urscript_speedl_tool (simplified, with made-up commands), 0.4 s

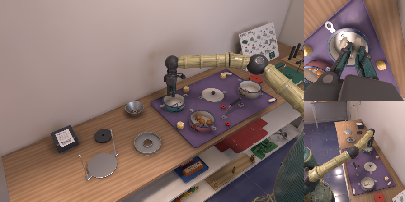R 104 985 1245, 1 100 0, 27 0 96, 20. Base. Camera 1087, -2 65 76, 100 3 0

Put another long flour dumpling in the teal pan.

speedl(in_tool([0.007, -0.010, 0.015, 0.01, 0.00, -0.07]), a=5)
rq_move(209)
set_base([0.000, 0.000, 0.000])
